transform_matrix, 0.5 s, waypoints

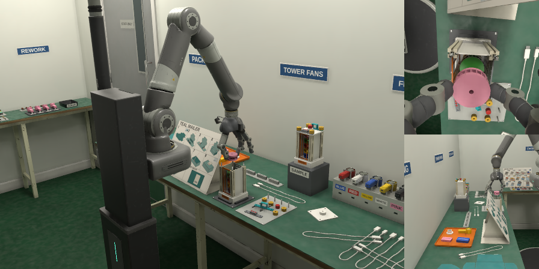R 462 21 230, 0 0 -100, 100 1 0, 44, tips 0 -35 176, 30 94 176, 0 33 178, -30 94 176. Base. Camera -709 -1259 881, 59 75 -31, 78 -63 -4
matrix: -0.008 1.000 -0.002 0.462 1.000 0.008 0.003 0.021 0.003 -0.002 -1.000 0.230; gripper: 0.044; thumb: 0.000 -0.035 0.176; index: 0.030 0.094 0.176; middle: 0.000 0.033 0.178; ring: -0.030 0.094 0.176
base: 0.000 0.000 0.000

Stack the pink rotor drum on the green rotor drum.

matrix: -0.008 1.000 -0.002 0.464 1.000 0.008 0.003 0.021 0.003 -0.002 -1.000 0.218; gripper: 0.030; thumb: 0.000 -0.025 0.173; middle: 0.000 0.016 0.173; ring: -0.030 0.095 0.175
